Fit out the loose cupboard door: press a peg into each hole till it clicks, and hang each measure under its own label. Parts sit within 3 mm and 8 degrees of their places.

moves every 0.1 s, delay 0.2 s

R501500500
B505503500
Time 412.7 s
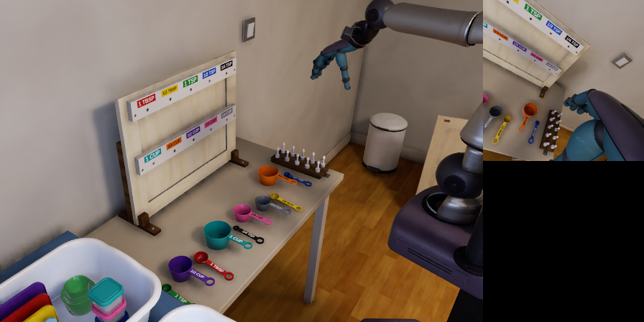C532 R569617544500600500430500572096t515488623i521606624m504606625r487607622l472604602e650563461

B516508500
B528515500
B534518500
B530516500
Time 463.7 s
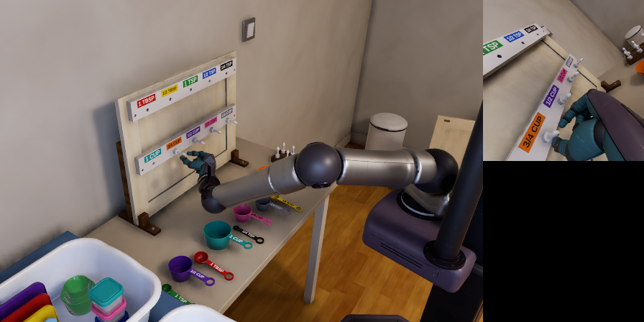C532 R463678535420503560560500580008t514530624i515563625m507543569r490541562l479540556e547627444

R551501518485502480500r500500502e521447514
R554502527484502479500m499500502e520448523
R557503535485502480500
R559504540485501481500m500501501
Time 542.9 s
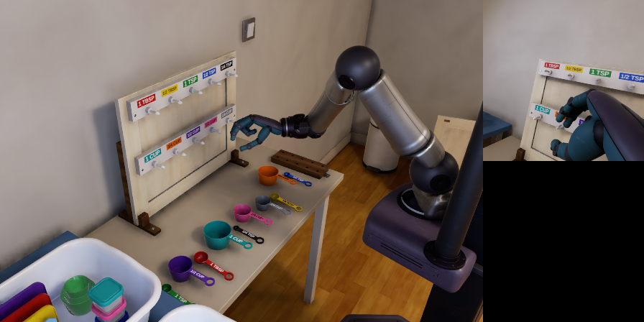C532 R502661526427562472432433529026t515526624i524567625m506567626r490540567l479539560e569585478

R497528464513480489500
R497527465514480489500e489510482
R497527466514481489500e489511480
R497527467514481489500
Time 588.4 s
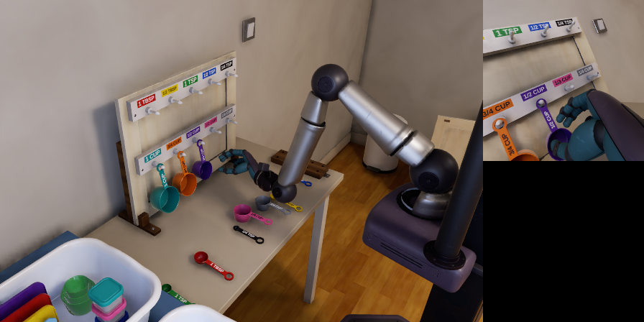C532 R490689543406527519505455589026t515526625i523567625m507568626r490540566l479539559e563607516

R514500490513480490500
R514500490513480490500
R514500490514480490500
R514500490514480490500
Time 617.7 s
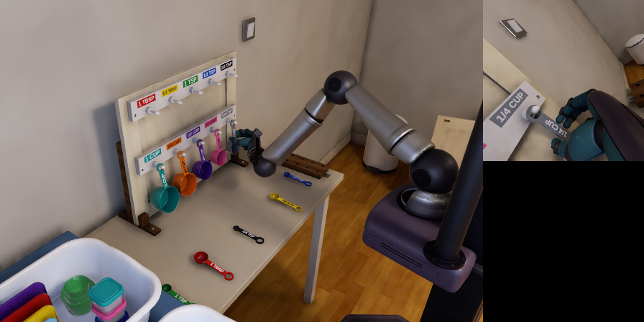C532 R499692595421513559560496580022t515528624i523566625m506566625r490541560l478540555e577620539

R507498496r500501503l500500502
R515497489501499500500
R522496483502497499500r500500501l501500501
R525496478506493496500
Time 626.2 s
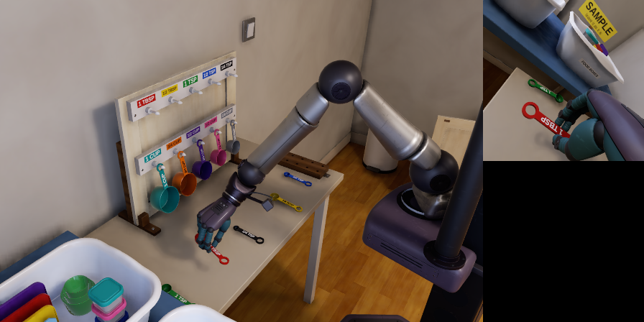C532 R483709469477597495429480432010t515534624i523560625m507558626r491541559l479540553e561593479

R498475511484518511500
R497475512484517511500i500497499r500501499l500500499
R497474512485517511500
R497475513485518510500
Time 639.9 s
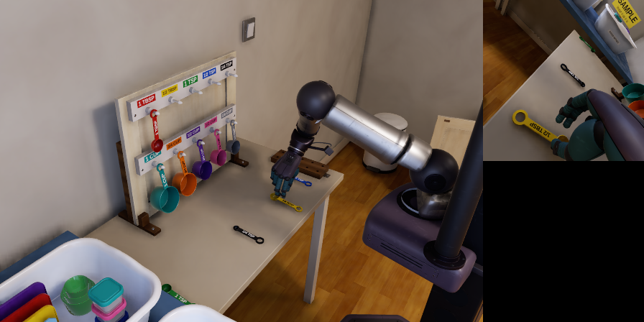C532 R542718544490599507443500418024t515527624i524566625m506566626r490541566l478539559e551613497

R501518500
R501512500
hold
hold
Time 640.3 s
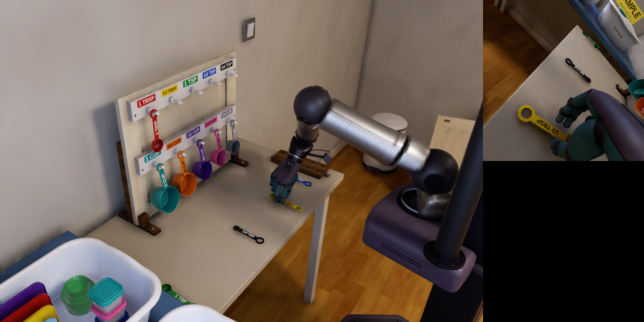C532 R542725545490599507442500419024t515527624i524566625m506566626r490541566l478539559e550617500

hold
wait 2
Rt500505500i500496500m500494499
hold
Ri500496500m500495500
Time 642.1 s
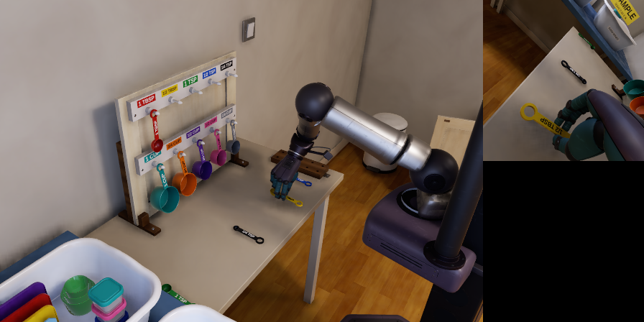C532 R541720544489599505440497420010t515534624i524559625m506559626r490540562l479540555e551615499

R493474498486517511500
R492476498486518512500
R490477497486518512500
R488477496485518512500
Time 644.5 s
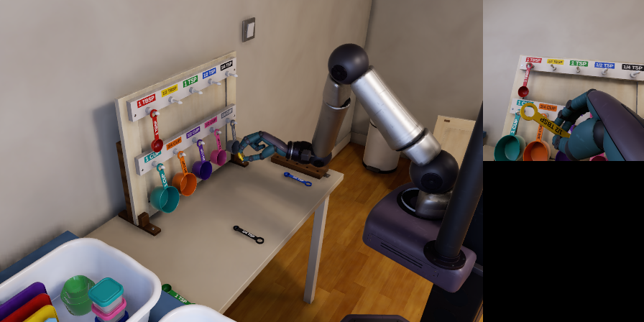C532 R505673532412545488455424547010t515533625i524559625m506559626r490541560l479541554e570590502

R477479492484516512500
R477480492484516513500
R477480493484516513500
R477481494484517513500
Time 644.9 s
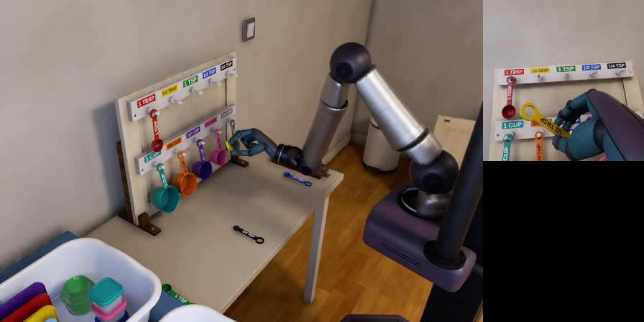C532 R497666530405532498474429565010t515533625i524559625m506559626r490541560l479541554e570588498

R477482494484517512500
R478482494484517512500
R478483494484516512500
R479484496484516512500
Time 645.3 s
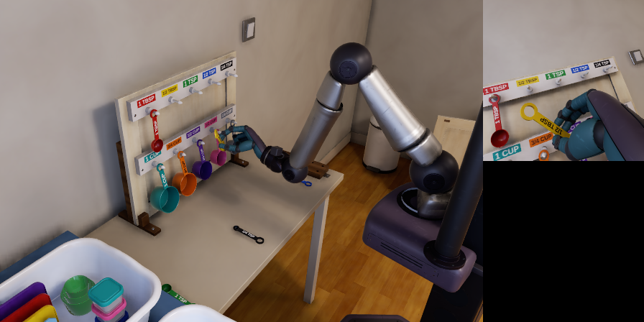C532 R489660529402519511497439579010t515533625i524559625m506559626r490541560l479541554e569587495

R479485497484516512500
R479486497484516512500
R480487498483516512500
R480487499483516512500
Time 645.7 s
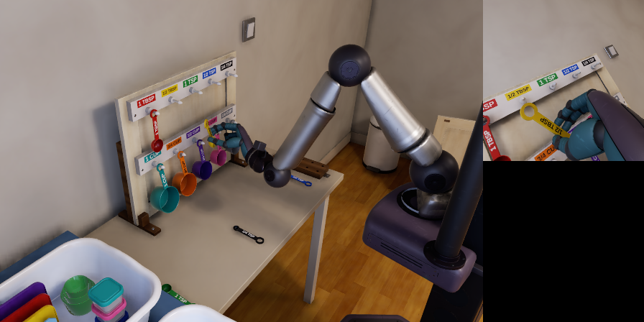C532 R482655528404509525518455587010t515533625i524559625m506559626r490541560l479541554e568588492

R481488500483516512500i499498500m500496498l500500499
R481490501483516512500
R480491503483516512500
R478492505484516511500
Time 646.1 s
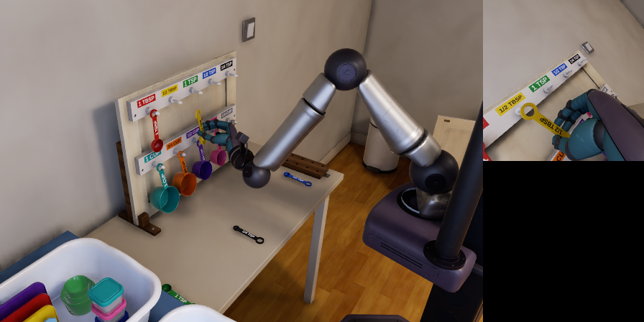C532 R475651529409503541539475589010t515533625i524559626m506559625r490541559l478541554e566590491

R477493508486514509500
R477495511489510507500
R484497509493506505500
R491498506
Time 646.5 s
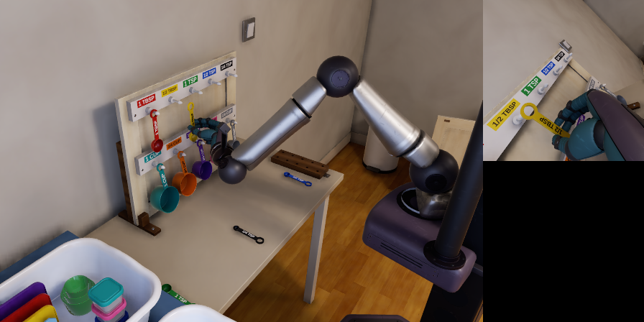C532 R468648531416501555555495583010t516533625i524559626m506558625r490541559l478541553e562594491

hold
hold
hold
hold
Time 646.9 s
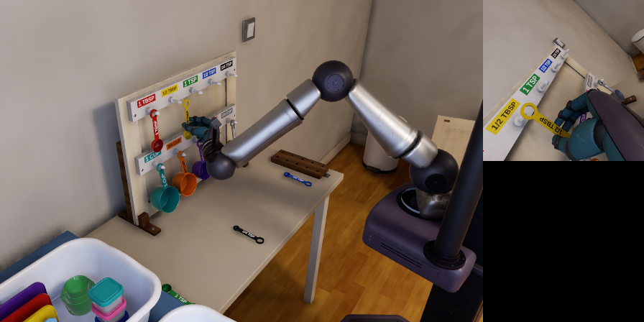C532 R465648533419501558558500581010t516533625i524559626m506558625r490541559l478541553e559597492

R498500504504501500500
R493500508507501500500
R490501510
R488499511
R489499510502500501500
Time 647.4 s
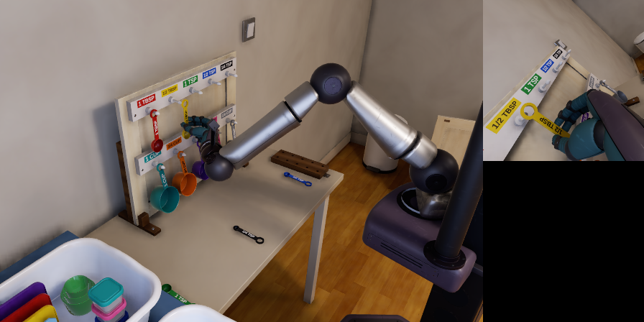C532 R463648534419499559559497581010t516533625i524559626m506558625r490541559l478541553e558599492

R489498509
R490500508
R492501507
R495503505
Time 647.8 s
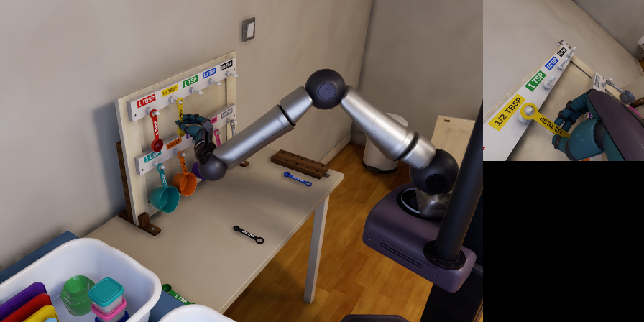C532 R460648537419497559559495581010t516533625i524559626m506558625r490541559l478541553e555603492

R498504503
R500504501
hold
hold
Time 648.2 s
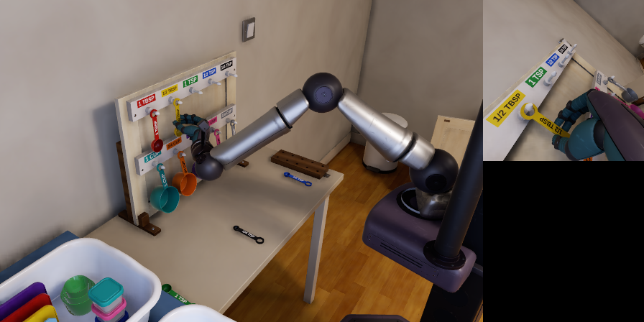C532 R457649539419496559559495581010t516533625i524559626m506558625r490541559l478541553e554605493

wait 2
Rt499505498i500498499m500498499
Rt500502500i500499500m500499500
Rt500499500i500501500m500501500
Rt500497500i500503500m500503500
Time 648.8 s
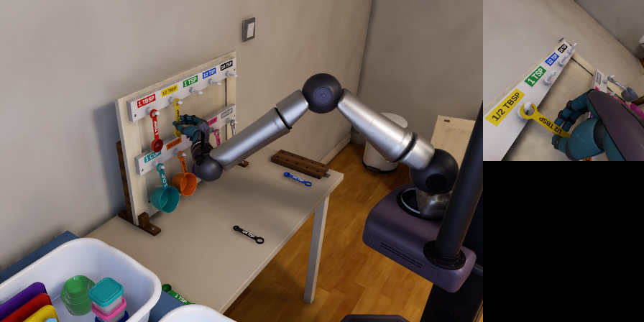C532 R457650539419496559559495581010t516533625i524560626m506559625r490541559l478541553e554606493

Rt500495500i500505500m500505500
Rt499494500i500506500m500506500r500500502l500499502
Rt499496500r500498503l501498503
Rt499499500r500498503l501498503
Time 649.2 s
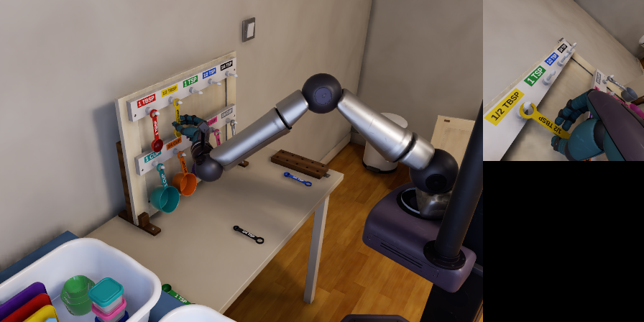C532 R457650539419496559559495581016t516530625i524563626m506562625r490541559l478541553e554606493

Rr500499503l501499503
hold
Rr500500502
Rr500500502l500500501
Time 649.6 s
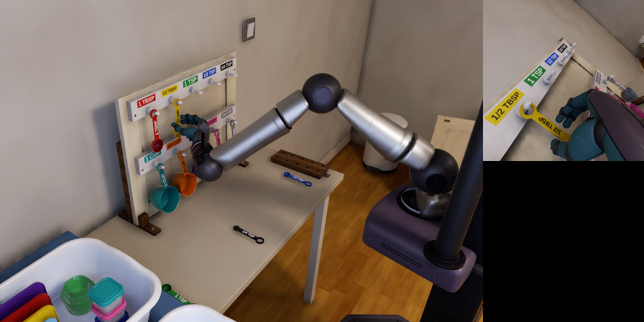C532 R457650539419496559559495581024t515527625i524567626m507566625r491539563l479538557e554606493

R503498499
R504499498l500500501
R508499496r499501501l500501501
R516500490501499499500
R524500483502497498500
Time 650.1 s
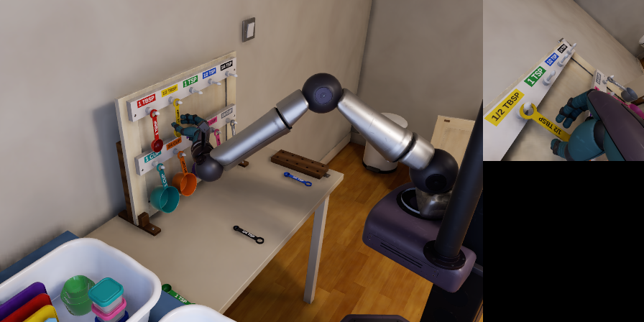C532 R457650539419496559559495581024t515527625i524567626m507566625r491539565l479538559e554605493

R528502479507493496500
R526504478511488494500
R522507479515485493500
R517509480516483492500
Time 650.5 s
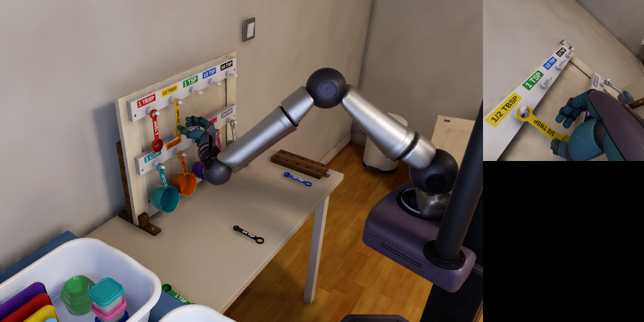C532 R463650535417497556556492582024t515527625i524567626m507566625r490540566l479539559e556601492

R514510480517482491500i500499500
R512511479517482491500
R511513478517482491500
R510514478516481491500
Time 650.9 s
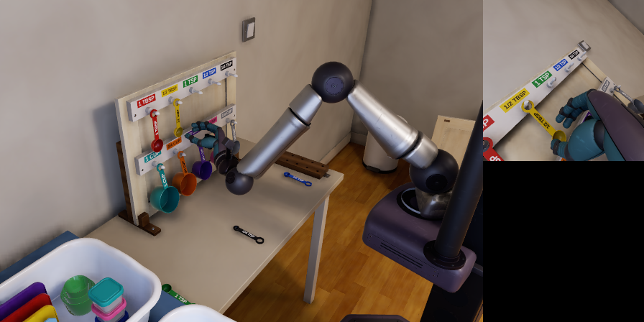C532 R468652528410496543543476587024t515527625i524567626m507566625r490540566l479539559e559597490

R509515477516481491500
R508515476516481491500
R506517474517482491500
R505518473517482491500
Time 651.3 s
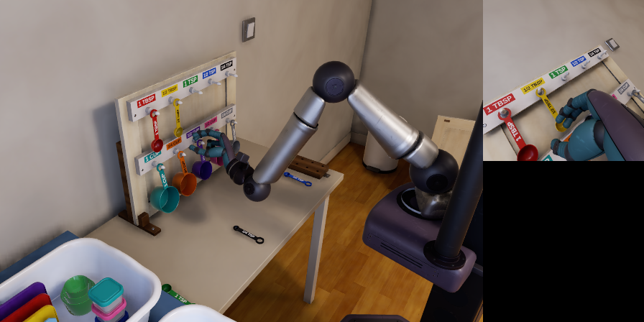C532 R470657520402500521519455587024t515527625i524566626m507566625r490540566l479539559e559597488

R505519472517481491500
R505520472517481491500
R504520471517481492500
R503521470516481492500
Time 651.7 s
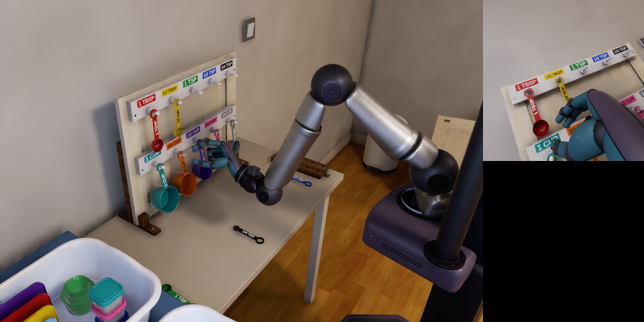C532 R472663511400508502497439579024t515527625i524566626m507566625r490540566l479539559e558598486

R503521469516481491500e492509487
R503522469516481491500
R502522469517481491500
R501523469517481491500
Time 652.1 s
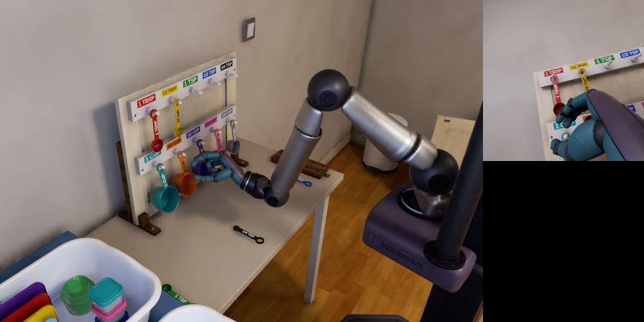C532 R472670501403519484476427564024t515527625i524566626m507566625r490540566l479539559e555600484

R501524469517481492500
R501524469517481492500
R501524469516481492500
R500523468516481491500
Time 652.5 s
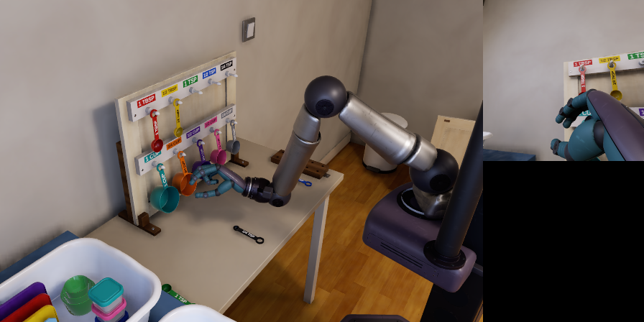C532 R473678490410532470457421543024t515527625i524566626m507566625r490540566l479539559e553603479

R500524469517481491500
R500524469517481491500
R500524470517481492500
R499524471517481492500
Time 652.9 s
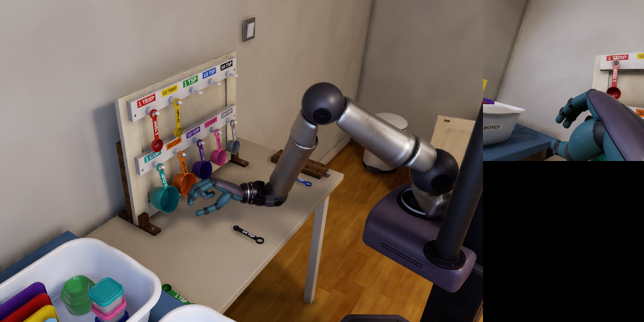C532 R473687480422547459443420518024t515527625i524566626m507566625r490540566l479539559e551605475

R499524472517482492500
R499523472517482492500e497509480
R498523473517482492500e497509479
R498523473517481492500e497510479
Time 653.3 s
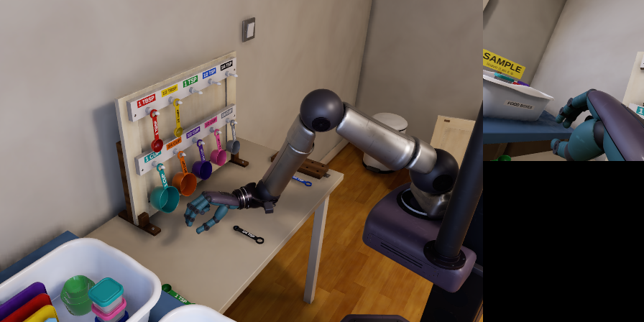C532 R473695470435561454435425491024t515527625i524566626m507566625r490540566l479539559e550608471

R498522475517481492500
R498522477517481492500
R498521478517481492500
R497522479517482492500
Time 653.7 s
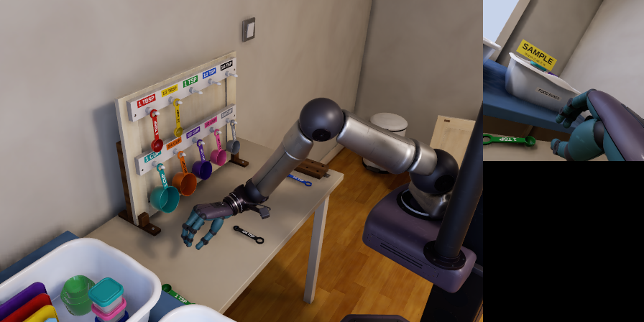C532 R472703462451575455433435465024t515527625i524566626m507566625r490540566l479539559e549611464

R496523480517482492500
R496525481516482492500
R495528483514485493500
R495528485511488495500
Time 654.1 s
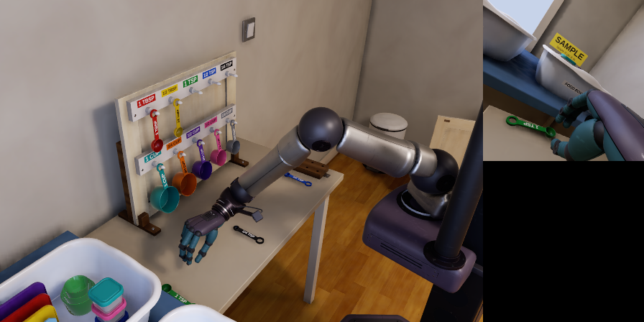C532 R472711455466586461438449441024t515527625i524566626m507566625r490540566l479539559e548614459

R496521490
hold
hold
R501500499
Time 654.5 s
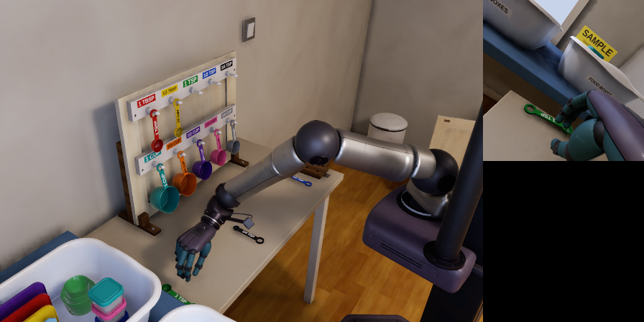C532 R470720451478592469445462426024t515527625i524566626m507566625r490540566l479539559e546621456

hold
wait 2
Rt501509500i497509500m497508500
Rt505531491i497518500m498516500
Rt508545477i498521501m498517501
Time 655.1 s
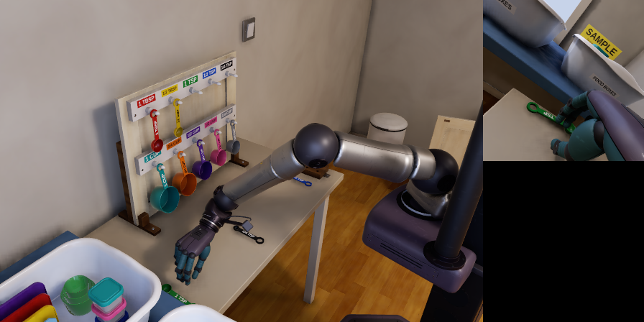C532 R470721450478593470445463425024t515527625i524566626m506566625r490540566l479539559e546622455

Rt508540473i499520499m500518500
Ri500512499m500515499
Rm500510499
hold
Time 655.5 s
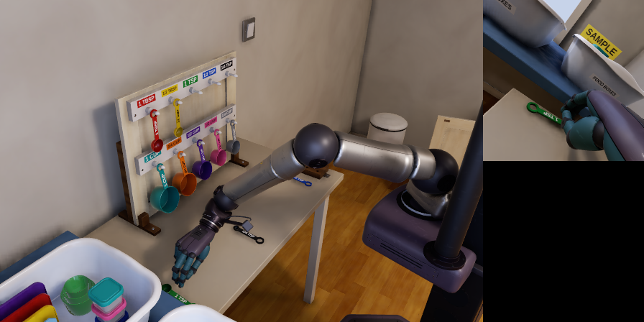C532 R470721450478593470445463425001t523573602i521591626m504588626r490540566l479539559e546622455

hold
hold
R498506496499499501500
R494513492498498502500
R491518488
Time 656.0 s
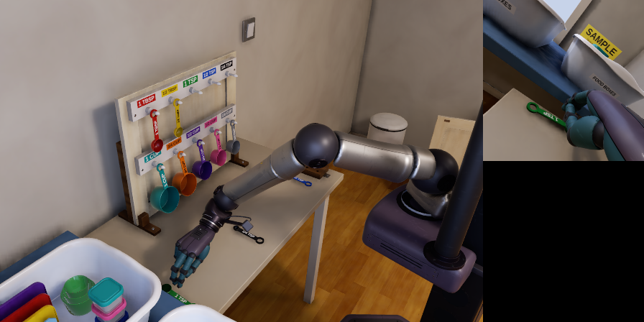C532 R470721450478593470445463425001t525578597i521594625m504595625r490540566l479539559e546622455

R490518486e494523496
R493517488
R496515490
R498512495
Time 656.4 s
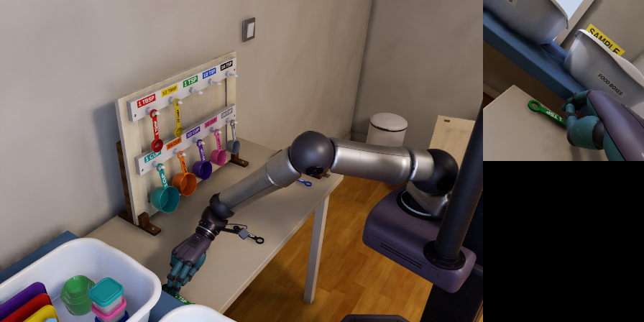C532 R467727447477592468447460425001t525578597i521594625m504595625r490540566l479539559e544627456

R500510498
R503506503
R505503507
R508500510502500499500
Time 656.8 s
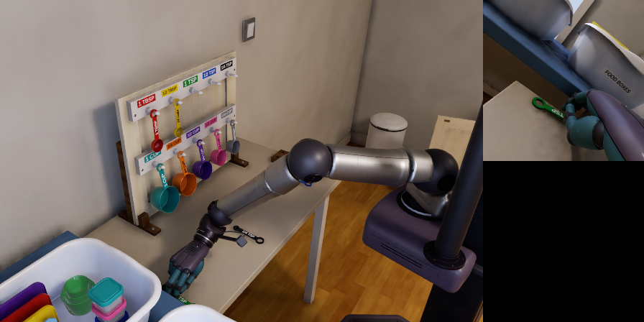C532 R466731445477592468447460425001t525578597i521594625m504595625r490540566l479539559e543631455

R509497511504500497500
R509495510507500495500
R509495510508500494500
R509495511508500494500
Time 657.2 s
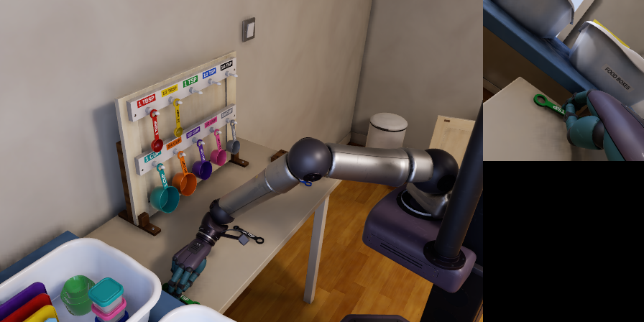C532 R468731448479593470446463424001t525578597i521594625m504595625r490540566l479539559e543631455

R508495511508500495500
R506495508507500495500
R503494503507500496500
R500491499508500494500
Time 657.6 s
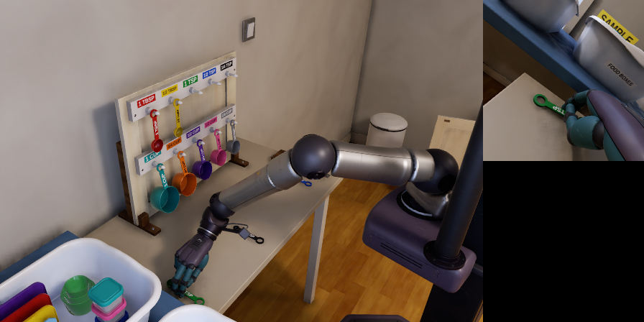C532 R470730452484596478444473421001t525578597i521594625m504595625r490540566l479539559e544628453

R498486496511500492500
R497480493514500490500
R497477494516500490500
R498481495512500492500
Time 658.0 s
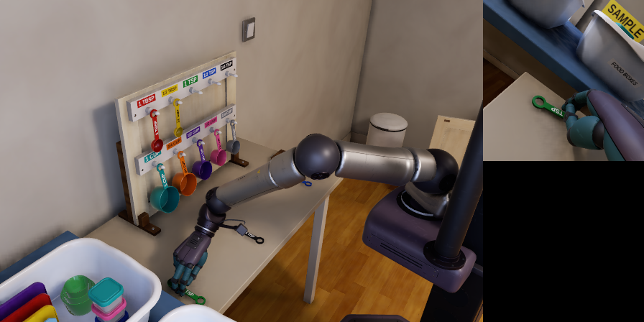C532 R471728452492599487443485419001t525578597i521594625m504595625r490540566l479539559e546625450

hold
hold
hold
hold
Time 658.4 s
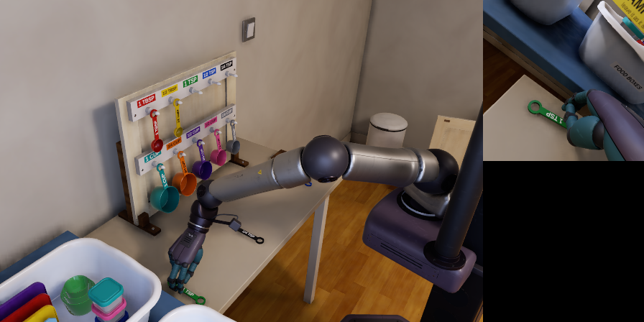C532 R470723451500600499442499418001t525578597i521594625m504595625r490540566l479539559e549623443

hold
hold
Rt499497504i502500500m501499500
Rt491454527i503489500m502488500
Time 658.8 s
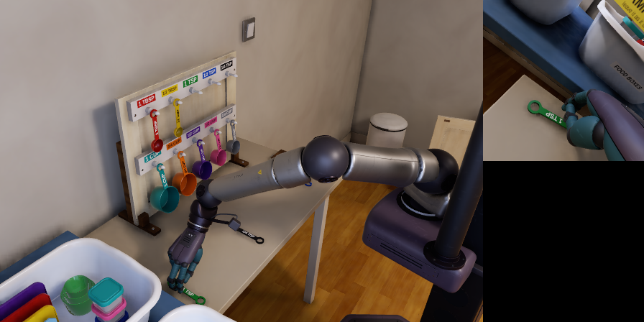C532 R470722451500600500442500418001t525578597i521594625m504595625r490540566l479539559e549623443

R500499499501500501500t491450527
R498499497501500502500i501489500m501488500
R496499495502499503500t497482504i500488500m500488500
R495499494502499503500i500488500m500488500
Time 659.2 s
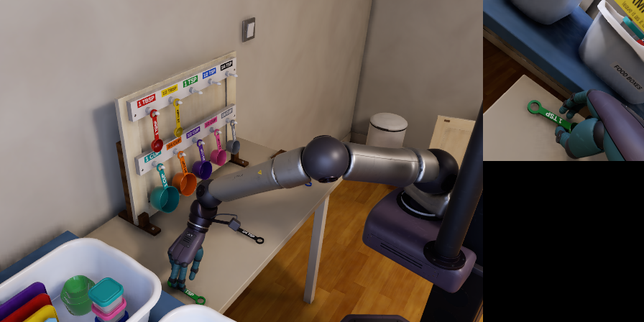C532 R470722451500600500442500418031t517538623i524584625m506584625r490540566l479539559e549623443

R494500493503499503500i500488500m500488500
R493500493503499504500t500505499i500499499m500499499
R493500492503499504500t502522493i499492498m500493497r500500498l500500498
R493500492502499504500t501504499i499496499m500497499r500500499l501500500
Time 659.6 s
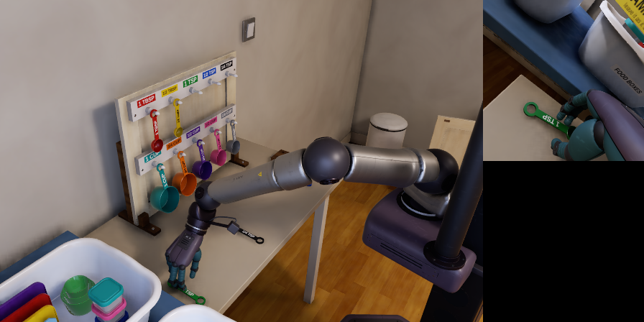C532 R468722449497600502443500418027t515528624i524570626m506570625r490540566l479539559e550623442

R494500493502499504500t502516494i499487497m500488497r500500498l500500499
R496502495t499486504i501500501m500500502r500500501l500500501
R498504497501499502500t500502500i500498500m500498500r501500500l500500499
R499507498t499485504i501505502m500504502r500500501l500500501
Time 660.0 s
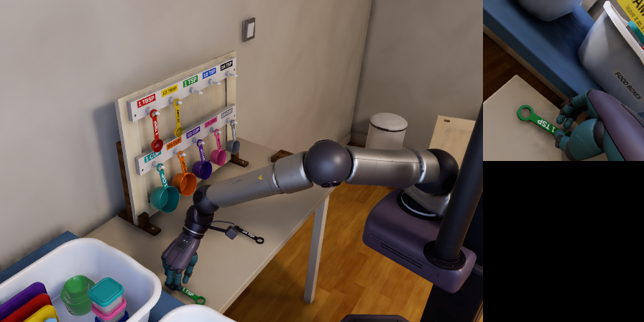C532 R465723447493600505444500417004t517543620i523562623m506563623r490540565l479539559e550624440

R500509499m500502501
R501509500t499491502
R501508500
hold
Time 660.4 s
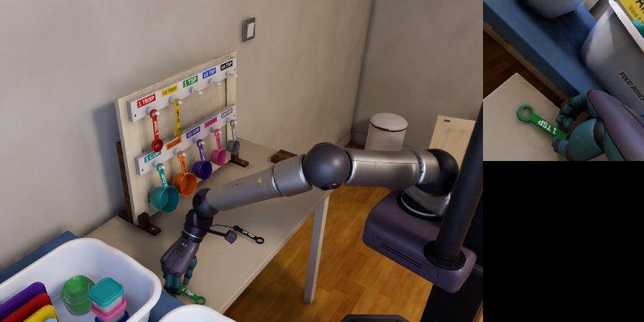C532 R464725446492599506444500417022t515529624i524566625m506566625r490540566l478539559e550625440

R501503500
hold
hold
hold
